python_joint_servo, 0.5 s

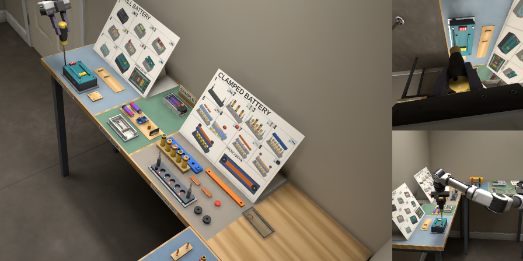R joints -60 102 74 82 -121 -93 52, 783 78 223, 6 -42 -90, 99 16 -1, 32. Torso joints 567. Base. Camera 144 -1223 1111, 56 46 -69, 74 -65 17
arm.servo_j([-1.044, 1.782, 1.292, 1.426, -2.113, -1.616, 0.910])
arm.gripper.move(0.032)
torso.move(0.567)
base.move(0.000, 0.000, 0.000)

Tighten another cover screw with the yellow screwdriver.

arm.servo_j([-1.034, 1.770, 1.292, 1.416, -2.109, -1.630, 0.945])
arm.gripper.move(0.000)
